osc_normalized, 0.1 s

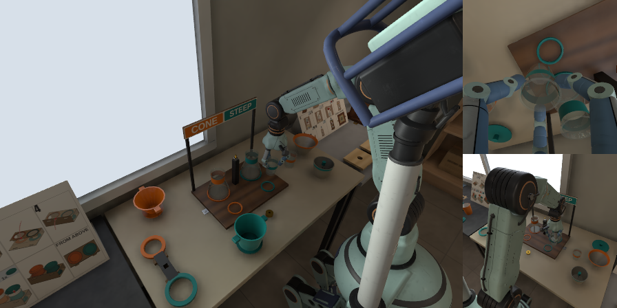R 410 25 129, 0 -1 -100, 80 60 0, 48, tips 0 -31 146, 27 16 146, -28 17 146. Base. Camera -103 675 841, 59 -49 -64, -64 -77 0

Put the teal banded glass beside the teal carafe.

[-0.026, 0.045, -0.045, -0.004, 0.004, -0.047, 0.54, 0.000, 0.000, 0.000, 0.000, 0.000, 0.000, 0.000, 0.000, 0.000, 0.000, 0.000, 0.000]
